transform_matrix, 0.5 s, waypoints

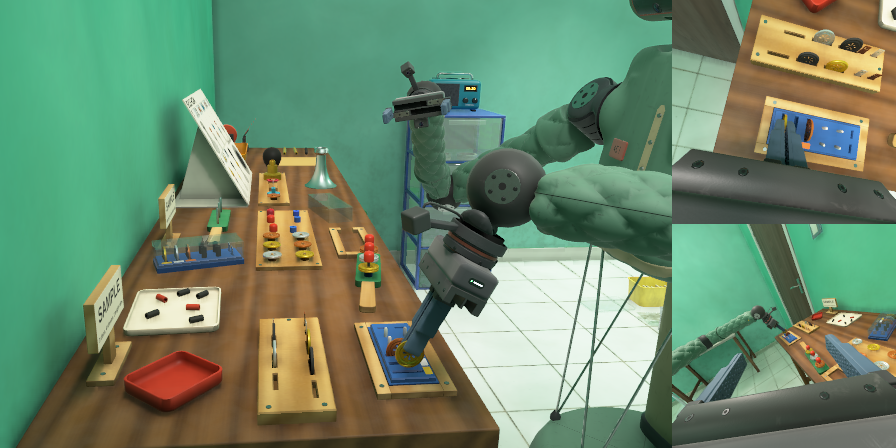R 595 -91 260, 38 92 -7, 90 -39 -19, 110. L 760 516 54, 46 -2 -89, -5 -100 0, 2. Base. Camera 962 1151 383, -16 -95 -27, -99 16 2
right matrix: 0.207 0.901 0.381 0.595 -0.009 -0.387 0.922 -0.091 0.978 -0.194 -0.072 0.260; gripper: 0.110
left matrix: 0.889 -0.050 0.456 0.760 -0.044 -0.999 -0.024 0.516 0.456 0.002 -0.890 0.054; gripper: 0.002
base: 0.000 0.000 0.000

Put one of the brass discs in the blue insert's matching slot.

right matrix: 0.207 0.901 0.381 0.596 -0.009 -0.387 0.922 -0.091 0.978 -0.194 -0.072 0.260
left matrix: 0.890 -0.040 0.455 0.762 -0.035 -0.999 -0.021 0.516 0.455 0.003 -0.890 0.045; gripper: 0.000
